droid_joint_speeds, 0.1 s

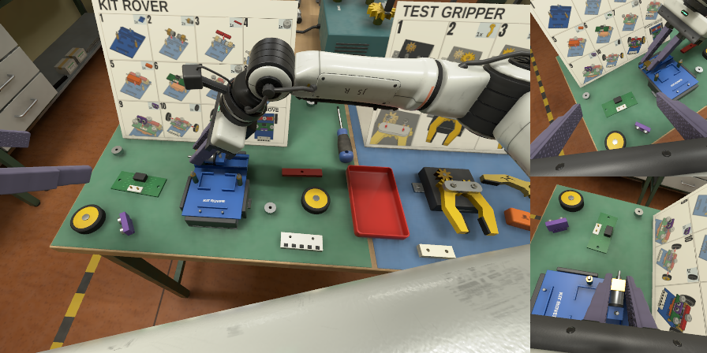R joints 76 27 -83 102 -108 57 -1, 490 58 70, 23 54 -81, 96 -27 10, 23. L joints 12 67 10 135 -94 80 5, 421 250 193, 52 -43 -74, -64 -77 0, 128. Torso joints 365. Base. Head -11 56. Camera 140 -14 470, 55 -11 -83, -20 -98 0

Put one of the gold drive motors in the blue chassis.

[-0.08, -0.04, 0.09, -0.29, 0.40, -0.01, -0.31, 1.00, 0.00, 0.00, 0.00, 0.00, 0.00, 0.00, 0.00, 0.00, 0.000, 0.000, 0.000, 0.00, 0.00, 0.00]
